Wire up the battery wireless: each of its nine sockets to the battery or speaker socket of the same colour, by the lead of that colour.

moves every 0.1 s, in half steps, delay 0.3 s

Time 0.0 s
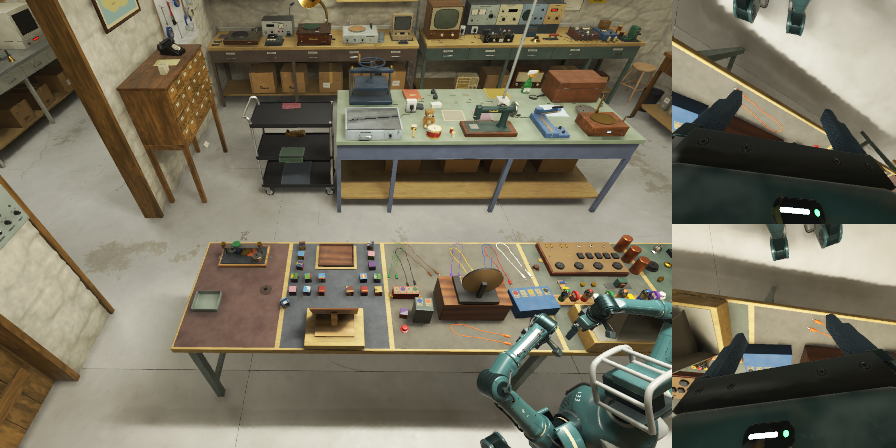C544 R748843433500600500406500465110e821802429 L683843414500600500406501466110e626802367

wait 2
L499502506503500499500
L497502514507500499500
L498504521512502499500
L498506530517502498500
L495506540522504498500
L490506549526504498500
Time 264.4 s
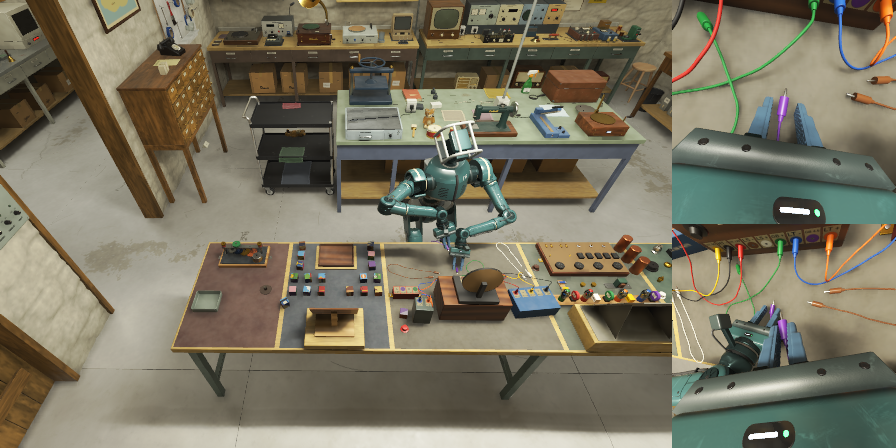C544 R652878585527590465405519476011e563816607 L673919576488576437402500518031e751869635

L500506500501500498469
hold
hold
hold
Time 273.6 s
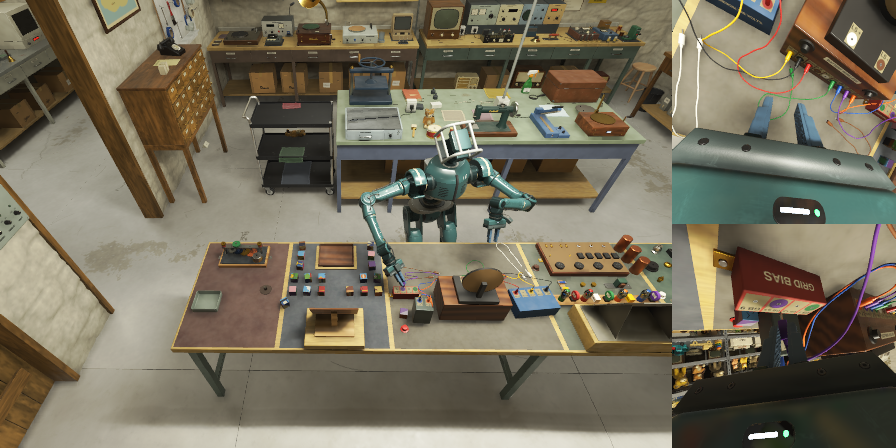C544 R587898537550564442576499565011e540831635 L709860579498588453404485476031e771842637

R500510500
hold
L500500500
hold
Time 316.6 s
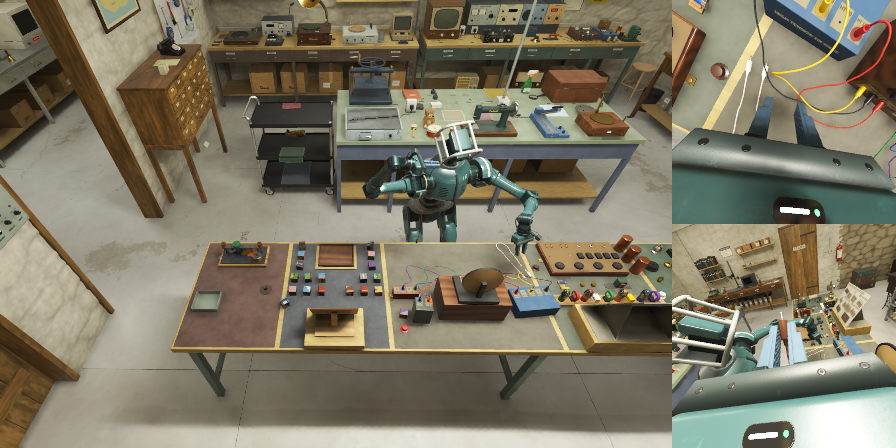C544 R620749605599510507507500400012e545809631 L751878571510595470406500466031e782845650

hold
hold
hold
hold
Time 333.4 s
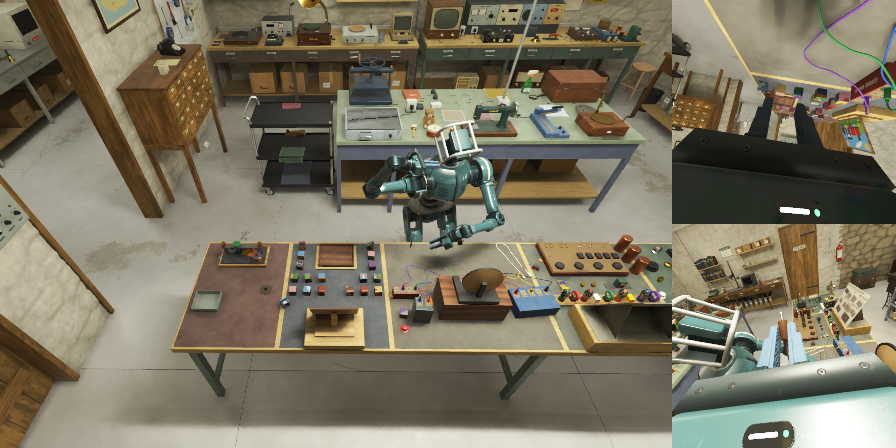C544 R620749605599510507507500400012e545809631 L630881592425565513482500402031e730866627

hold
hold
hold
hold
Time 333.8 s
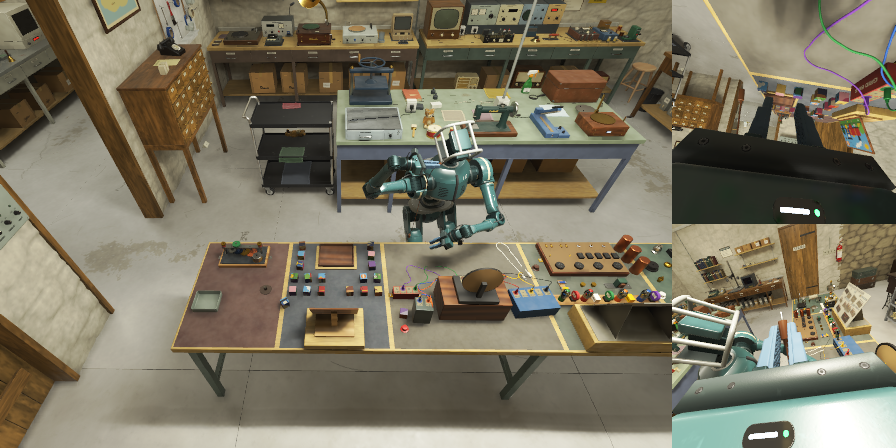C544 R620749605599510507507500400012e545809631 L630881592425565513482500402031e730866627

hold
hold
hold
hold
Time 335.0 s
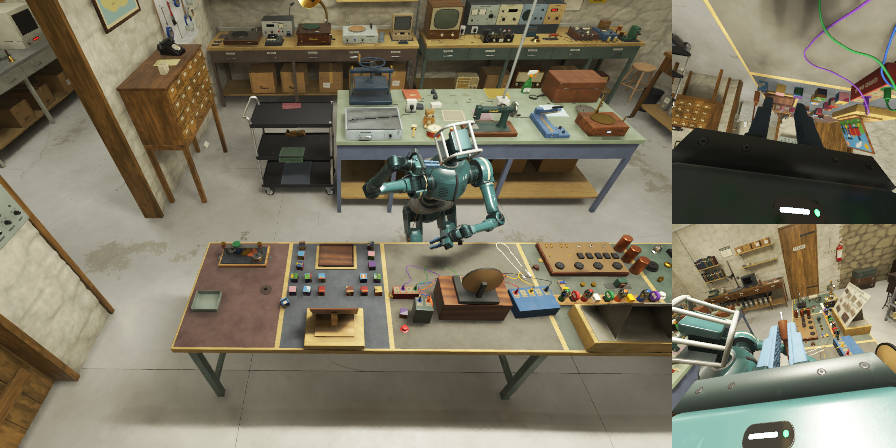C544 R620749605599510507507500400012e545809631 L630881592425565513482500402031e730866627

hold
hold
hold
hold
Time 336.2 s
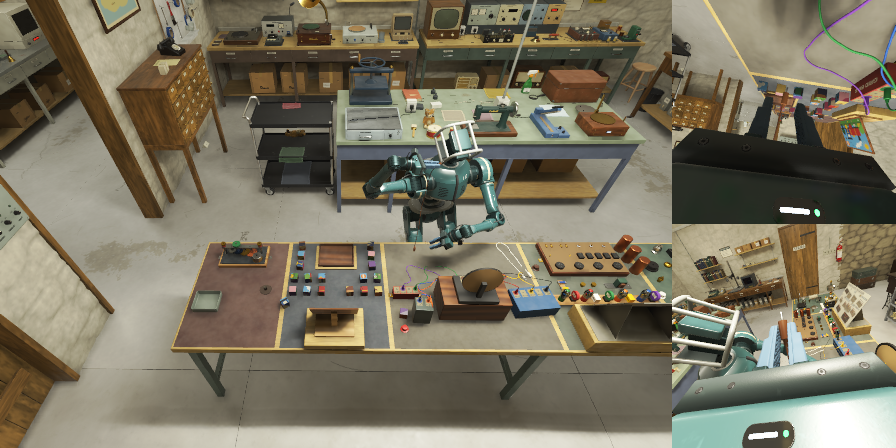C544 R620749605599510507507500400012e545809631 L630881592425565513482500402031e730866627

hold
hold
hold
hold
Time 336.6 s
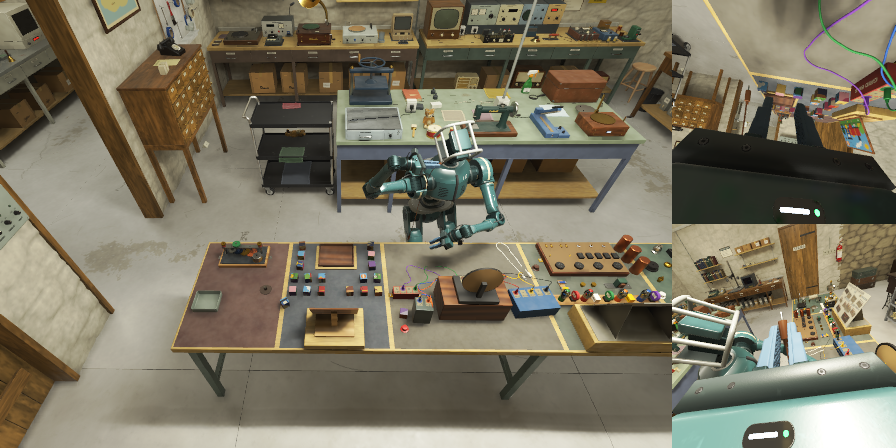C544 R620749605599510507507500400012e545809631 L630881592425565513482500402031e730866627

hold
hold
hold
hold
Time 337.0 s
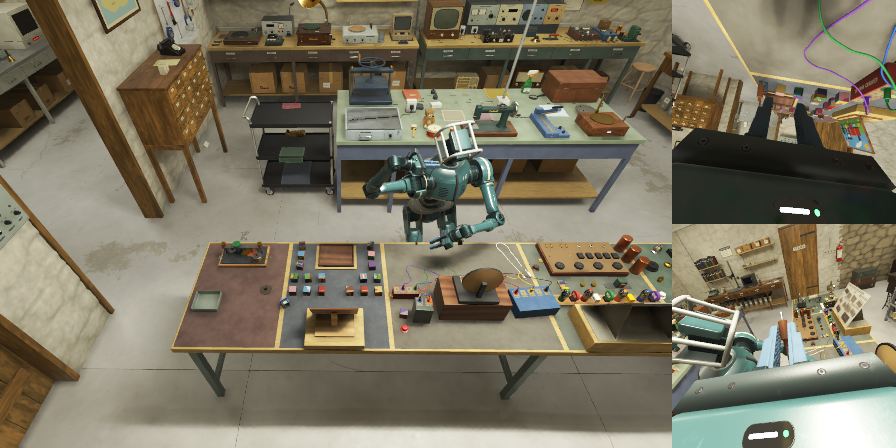C544 R620749605599510507507500400012e545809631 L630881592425565513482500402031e730866627

hold
hold
hold
hold
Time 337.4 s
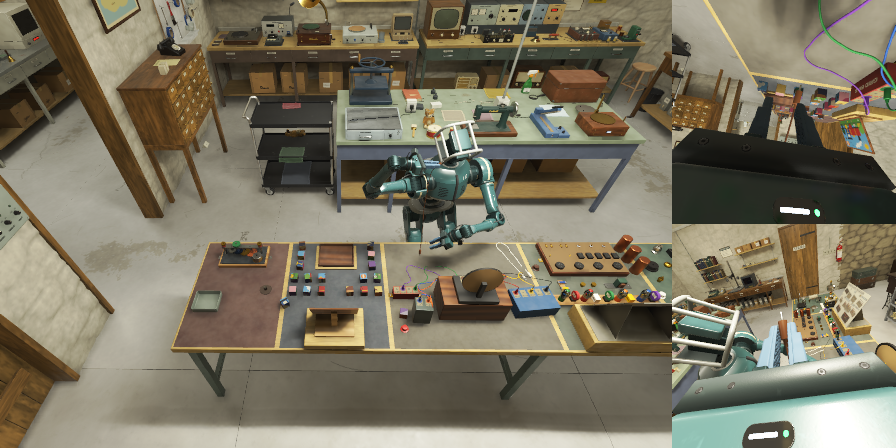C544 R620749605599510507507500400012e545809631 L630881592425565513482500402031e730866627

hold
hold
hold
hold
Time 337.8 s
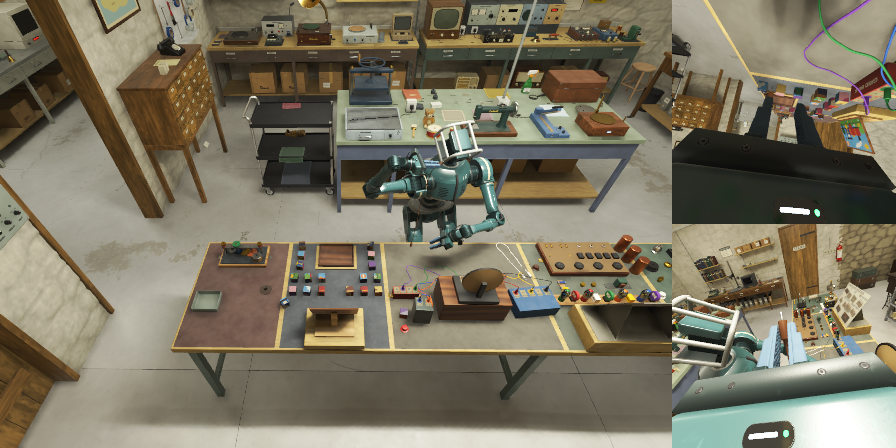C544 R620749605599510507507500400012e545809631 L630881592425565513482500402031e730866627

hold
hold
hold
hold
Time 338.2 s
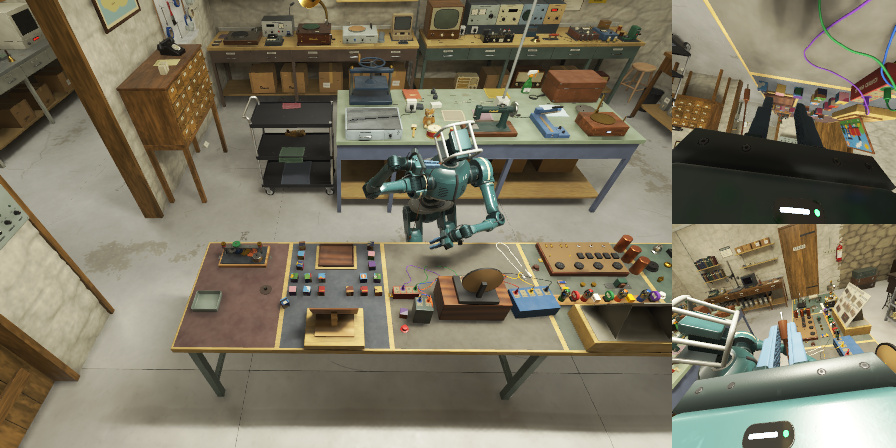C544 R620749605599510507507500400012e545809631 L630881592425565513482500402031e730866627

hold
hold
hold
hold
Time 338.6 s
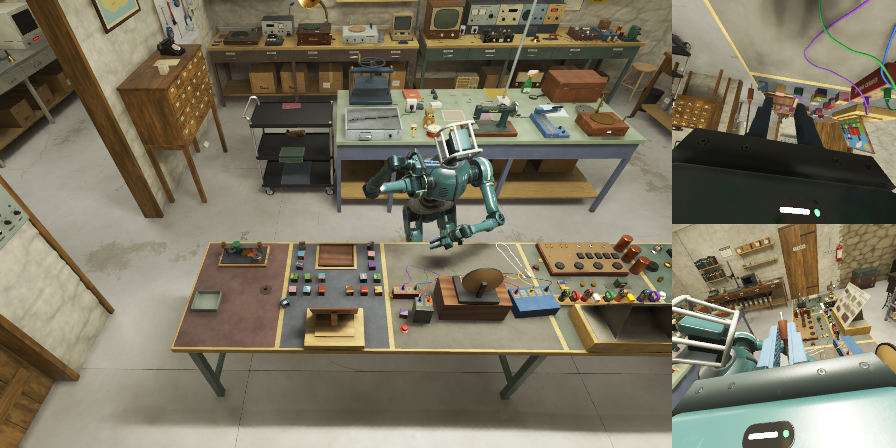C544 R620749605599510507507500400012e545809631 L630881592425565513482500402031e730866627

hold
hold
hold
hold
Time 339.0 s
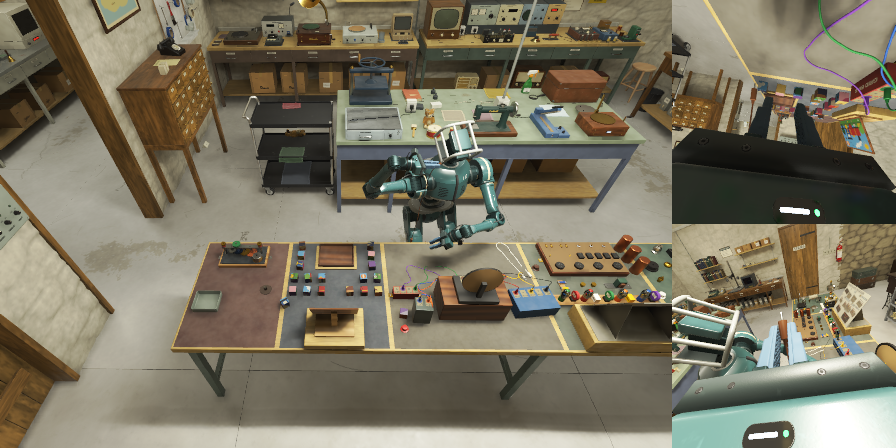C544 R620749605599510507507500400012e545809631 L630881592425565513482500402031e730866627

hold
hold
hold
hold
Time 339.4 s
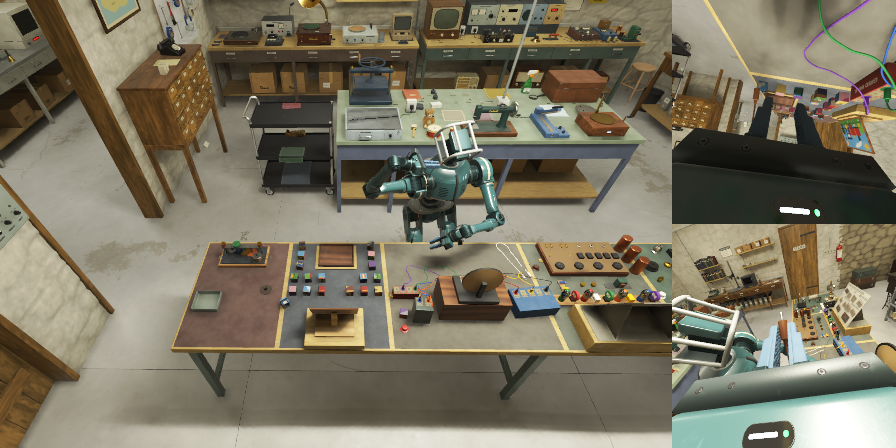C544 R620749605599510507507500400012e545809631 L630881592425565513482500402031e730866627

hold
hold
hold
hold
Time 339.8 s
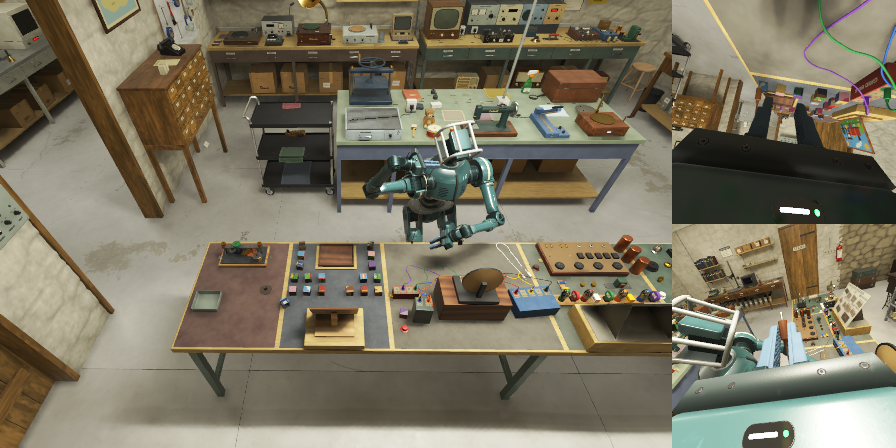C544 R620749605599510507507500400012e545809631 L630881592425565513482500402031e730866627

hold
hold
hold
hold
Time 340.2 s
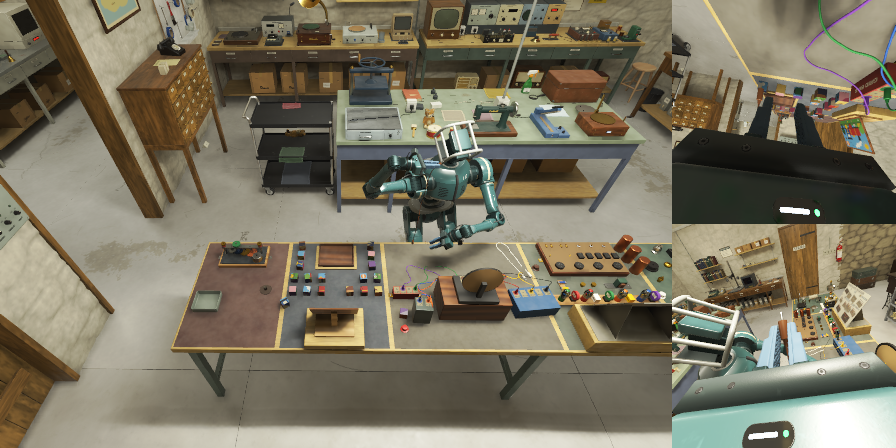C544 R620749605599510507507500400012e545809631 L630881592425565513482500402031e730866627

hold
hold
hold
hold
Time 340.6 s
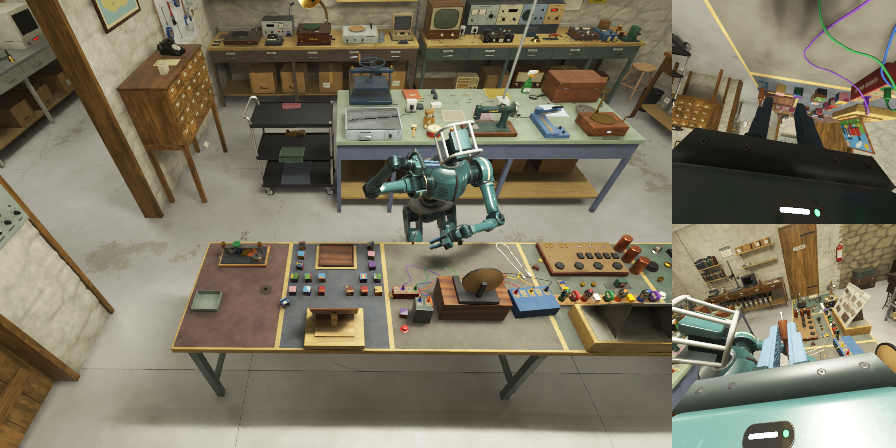C544 R620749605599510507507500400012e545809631 L630881592425565513482500402031e730866627

hold
hold
hold
hold
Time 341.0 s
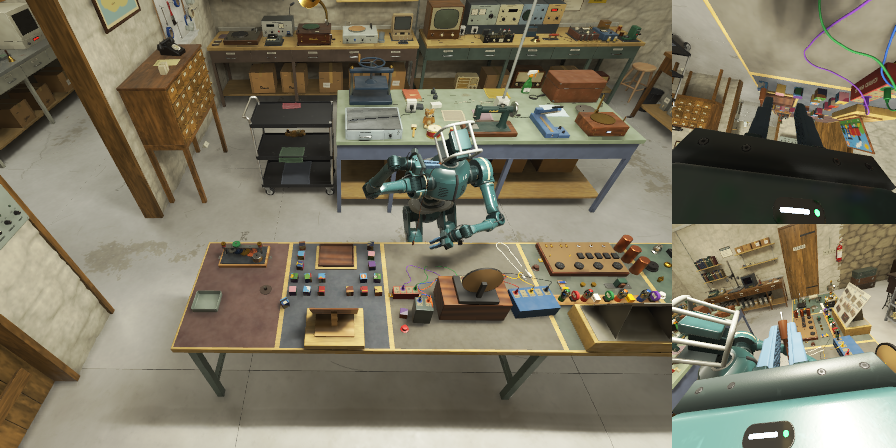C544 R620749605599510507507500400012e545809631 L630881592425565513482500402031e730866627

hold
hold
hold
hold
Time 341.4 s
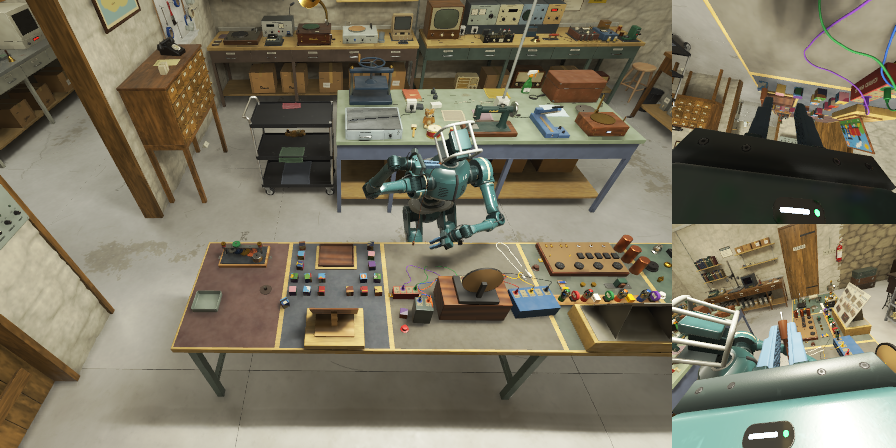C544 R620749605599510507507500400012e545809631 L630881592425565513482500402031e730866627

hold
hold
hold
hold
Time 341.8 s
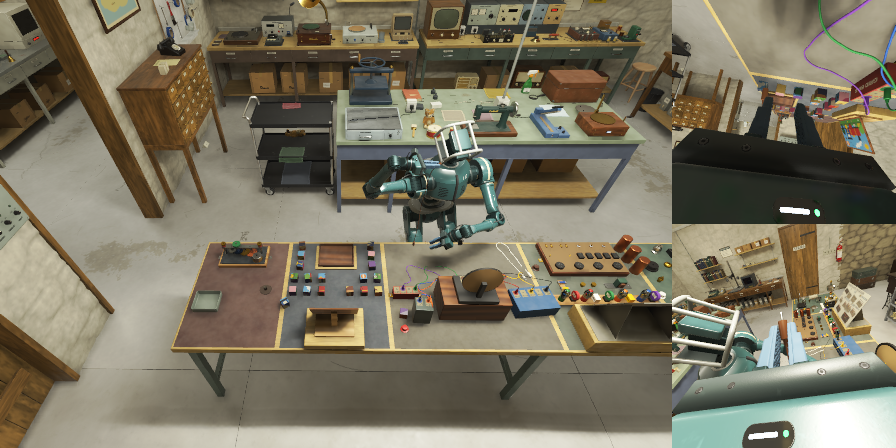C544 R620749605599510507507500400012e545809631 L630881592425565513482500402031e730866627

hold
hold
hold
hold
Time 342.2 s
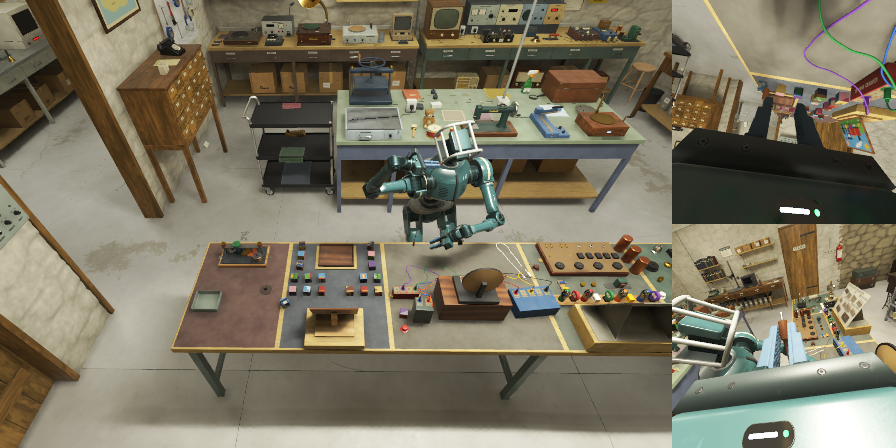C544 R620749605599510507507500400012e545809631 L630881592425565513482500402031e730866627

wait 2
L508500515
L515500532
L516500535
L514500530
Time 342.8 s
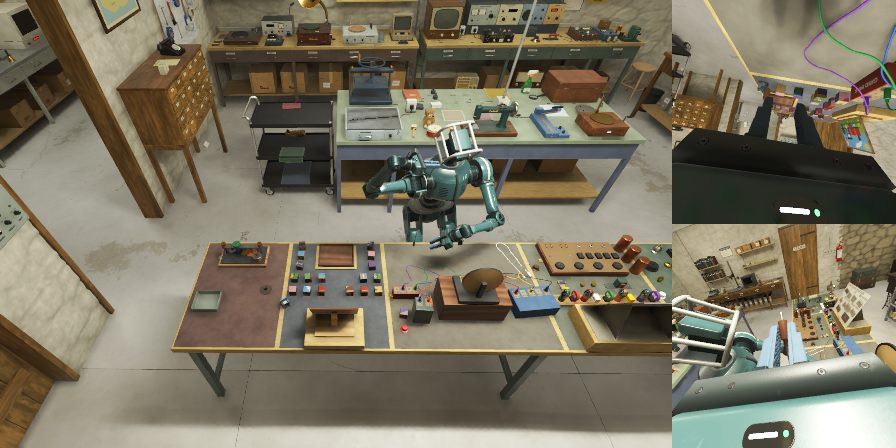C544 R620749605599510507507500400012e545809631 L630881592425565513482500402031e730866627

L508500515
L502500505
hold
hold
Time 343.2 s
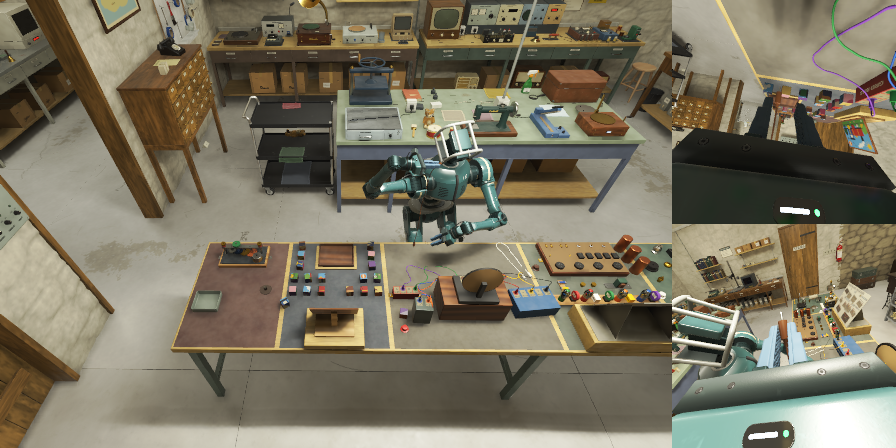C544 R620749605599510507507500400012e545809631 L633881599425565513483499402031e736868630

hold
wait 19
L497502501501500498503
L483504502
L466508505500500496503
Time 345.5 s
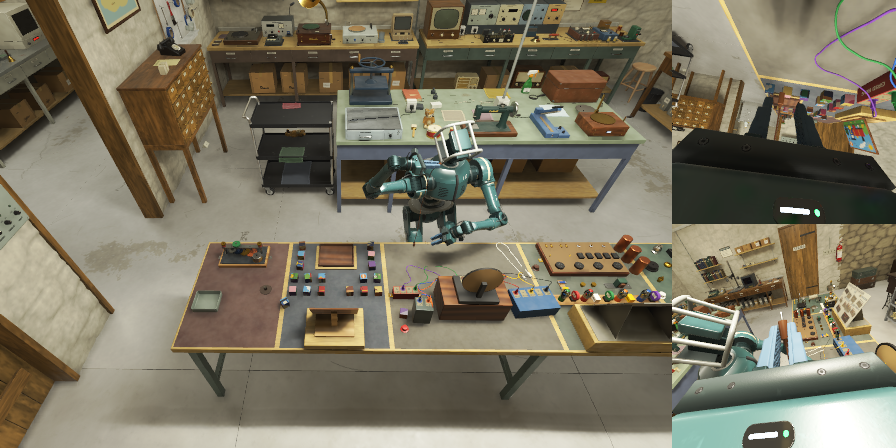C544 R620749605599510507507500400012e545809631 L633881600425565513482500402031e736869630

L446514508501500494500
L435516509500500491500
L432518510500500491500
L439518509501500494500
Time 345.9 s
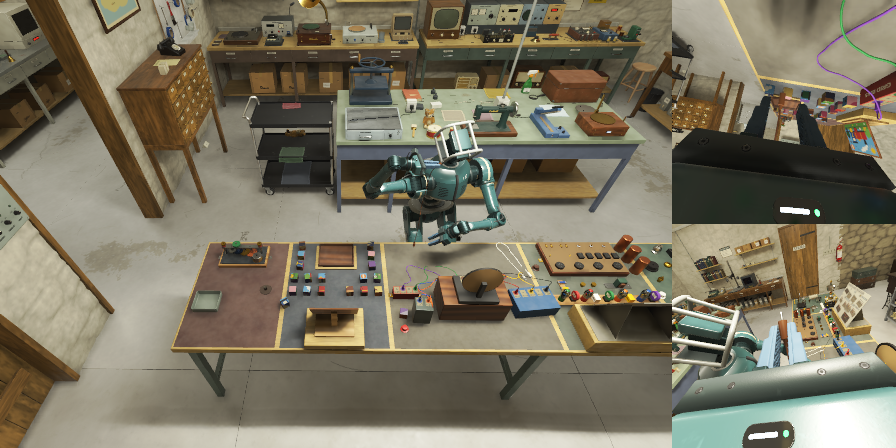C544 R620749605599510507507500400012e545809631 L628883601427567514482501402037e733868629

L451518508500500496500
L463516506499500497503
L472514506
L478512504
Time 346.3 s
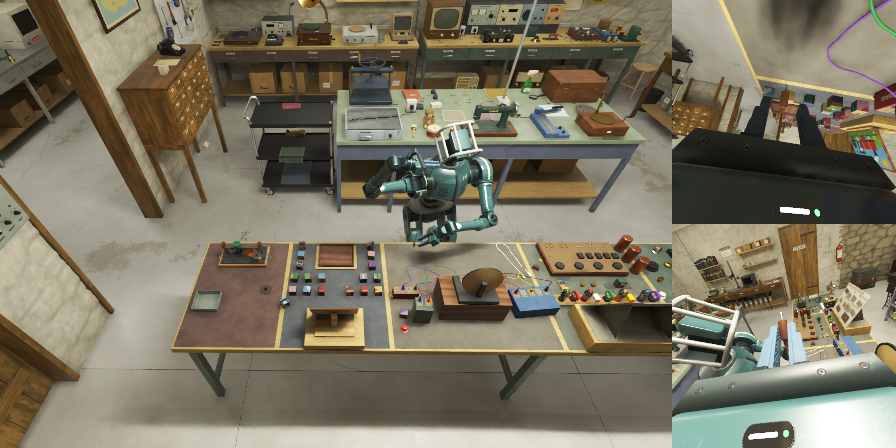C544 R620749605599510507507500400012e545809631 L614887603431571514482503402037e720866627

L487508502
hold
hold
L500500500500500500460
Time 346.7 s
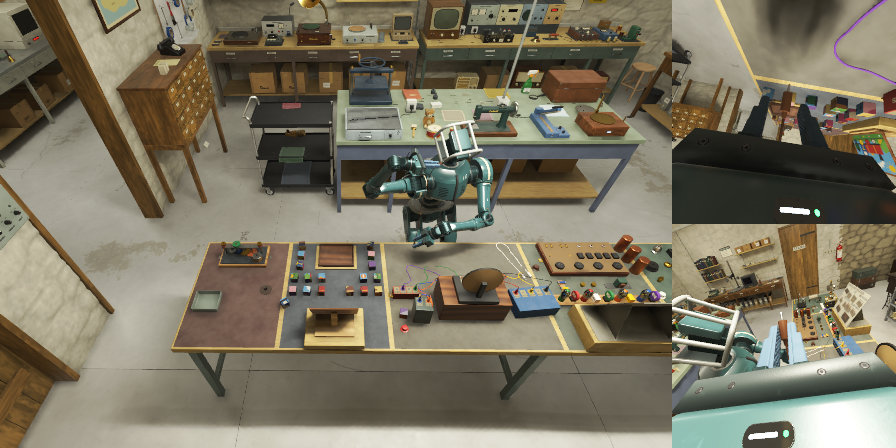C544 R620749605599510507507500400012e545809631 L608890604431571514482503402040e713865627

hold
hold
hold
hold
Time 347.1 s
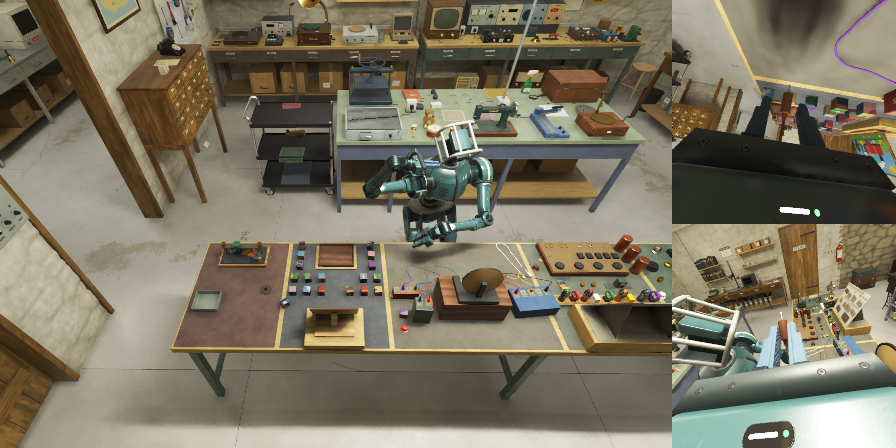C544 R620749605599510507507500400012e545809631 L608890604431571514482503402031e713866627

hold
hold
hold
R504512497497502505500 L508492497493506496500
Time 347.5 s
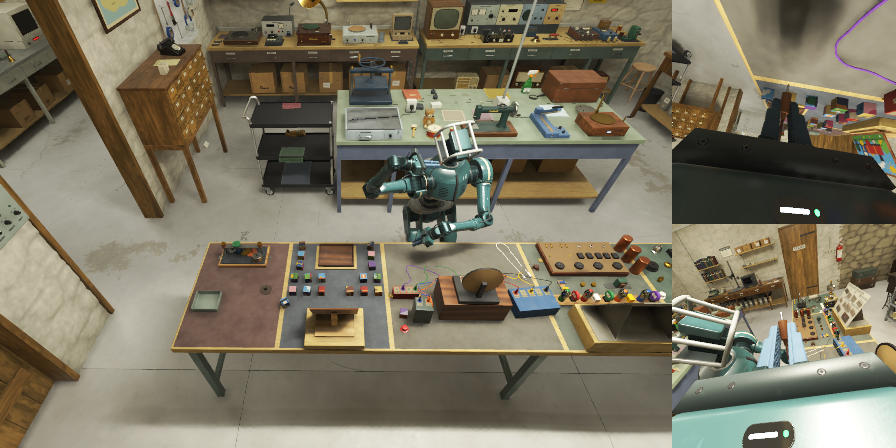C544 R620749605599510507507500400012e545809631 L608890604431571514482502402011e713866627

R506526492494504511500 L517484493483514489500
R509544487490506520500 L531476484474522480500
R512558481484508526500 L543472477467530472500
R516574477482510531500 L562474467463534467500
R518586473481510537500 L578478457460536468500
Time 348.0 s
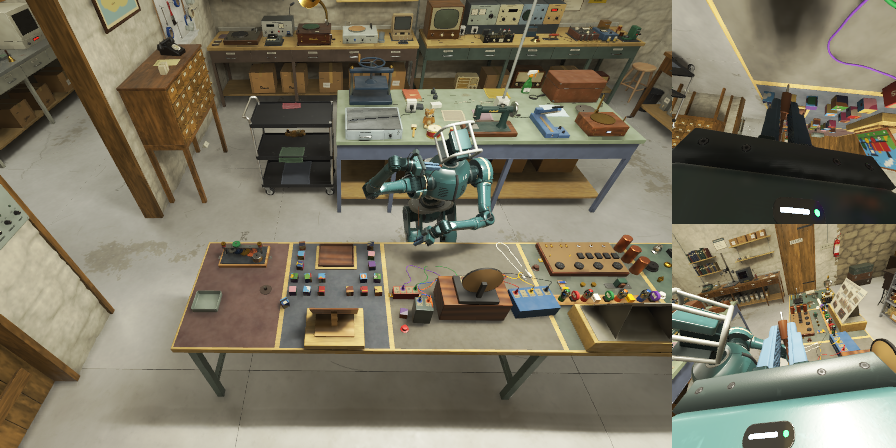C544 R621753603599516505505497400012e545809631 L611888603436576513475495403011e713863626

R519590472480510539500 L594484450458536467500
R519590472481508537500 L604488443458536467500
R517588473482506538500 L608494439462536469500
R516588474482506538500e500498500 L612500436462534469500
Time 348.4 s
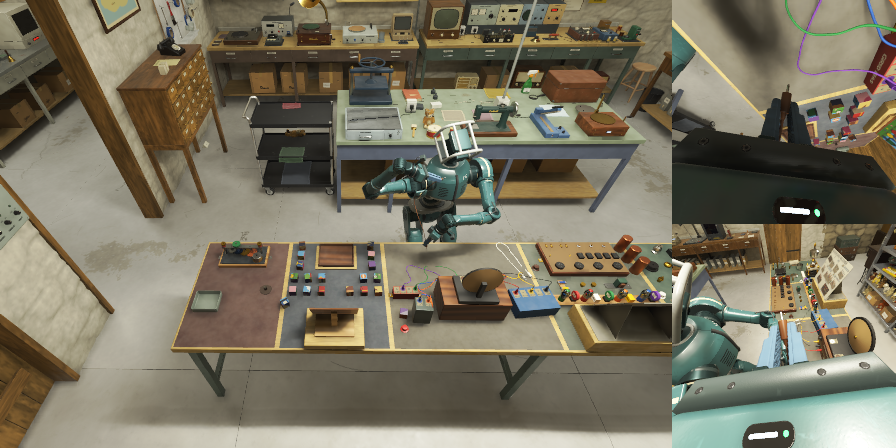C544 R624769598592540494500484401012e544810631 L625882595458591502448478417011e716849620

R517588473482506538500e503496499 L615506436462534469500e563478505
R516586474485504537500e506496492 L612512436462534469500
R514588473486502540500 L607526438460536468500
R514586473486502540500 L595538443460536468500
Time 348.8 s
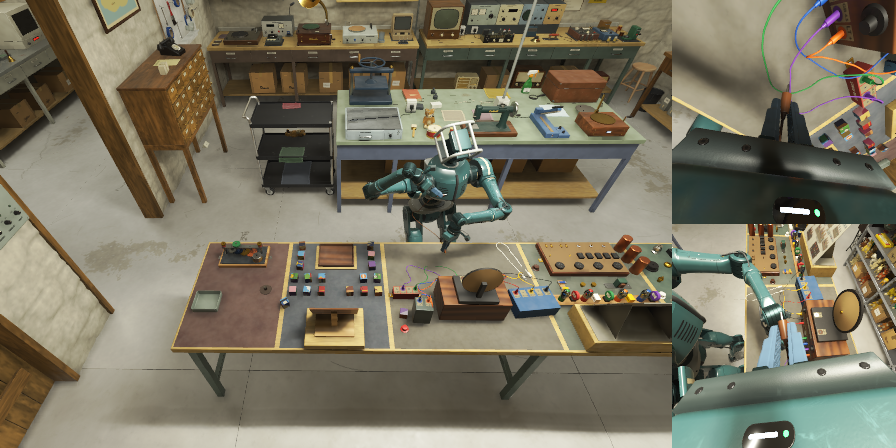C544 R628789592576562482502470405012e545810630 L650881581478596481423472443011e729840619

R513582475486502540500 L581554452460536468500
R513578475488502541500 L567568458460536468500
R509568478490502536500 L552586464460534468500
R507556483491502529500 L538592466465530473500
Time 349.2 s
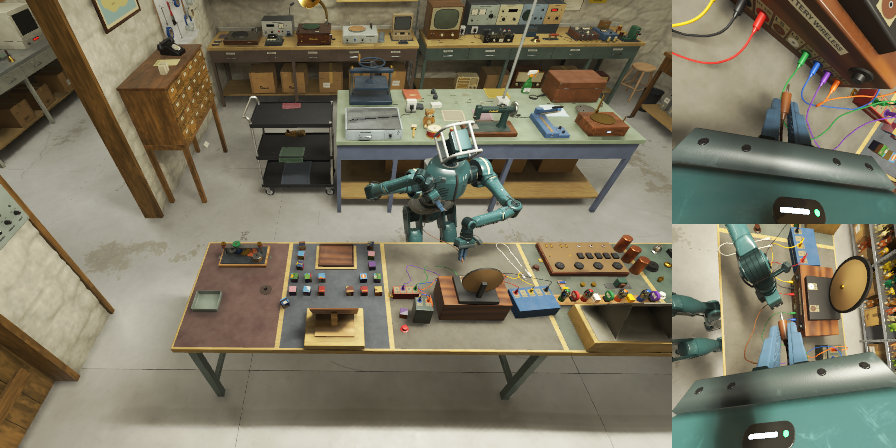C544 R631808586554580473511462408012e547809627 L672888568493590457406480474011e743838621

R504540488493500521500 L519572460477520484500
R504526493497500514500e511488492 L505544455490508493500e479516496
R502516496498500508500 L500524466
R501508498498500504500 L497510480
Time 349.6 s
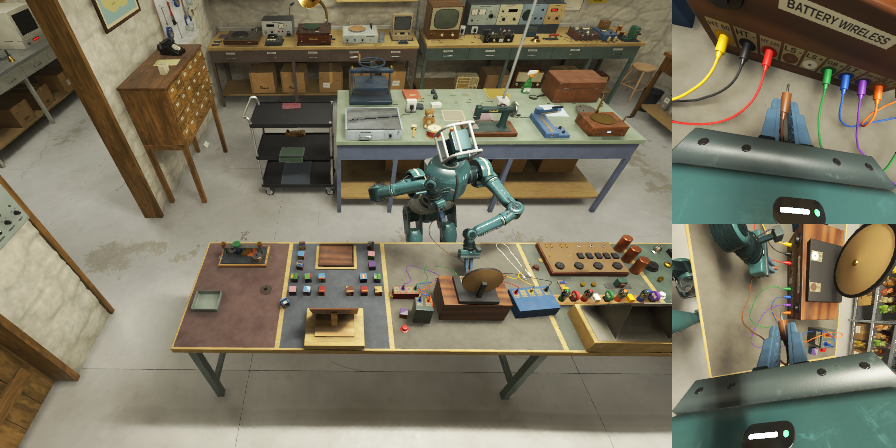C544 R633822581532588466520459411012e551807622 L682906560498576435400498501011e750845625

L500504491
hold
R500500500 L498500499
hold
